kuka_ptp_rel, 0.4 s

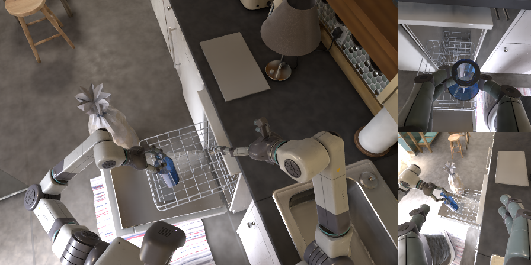R joints 129 30 -45 77 -77 95 -90, 619 -56 1217, 30 69 -66, 87 -48 -10, 122, tips 0 -70 145, 12 69 147, -12 69 147. L joints 45 64 3 129 -92 78 -93, 560 215 893, 50 -52 -69, -71 -70 1, 20, tips 0 20 145, 12 -13 146, -12 -19 146. Torso joints 54. Camera 226 -138 1991, 41 22 -89, 45 -89 -2

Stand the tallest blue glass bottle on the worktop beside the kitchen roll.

R: PTP_REL {A1 0.71, A2 1.03, A3 -4.13, A4 5.09, A5 -8.57, A6 -4.14, A7 12.60}
L: PTP_REL {A1 28.56, A2 -5.75, A3 -18.59, A4 -8.75, A5 -4.20, A6 8.26, A7 9.32}
L: GRIP(4.9)
